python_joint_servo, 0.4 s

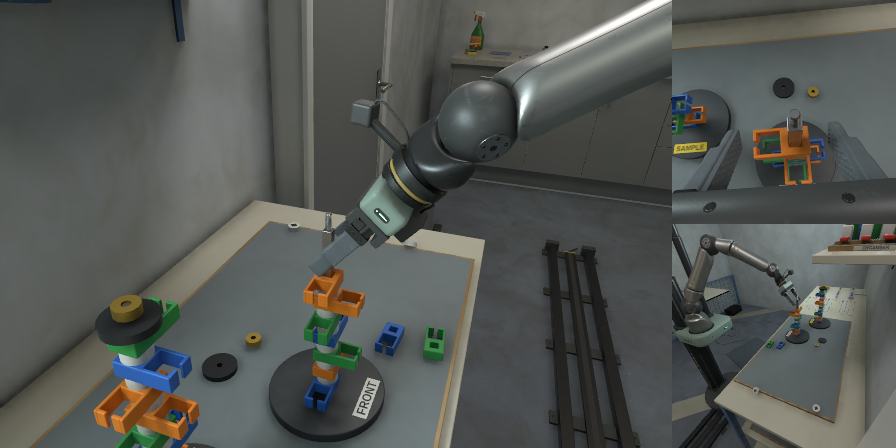R joints -49 29 -28 93 -13 25 40, 655 253 270, 65 -1 -76, -2 -100 0, 76. Torso joints 573. Base. Camera 496 734 566, 27 -84 -46, -95 -32 2
arm.servo_j([-0.863, 0.507, -0.497, 1.630, -0.228, 0.431, 0.694])
arm.gripper.move(0.076)
torso.move(0.573)
base.move(0.000, 0.000, 0.000)

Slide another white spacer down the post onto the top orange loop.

arm.servo_j([-0.698, 0.530, -0.427, 1.449, -0.169, 0.526, 0.560])
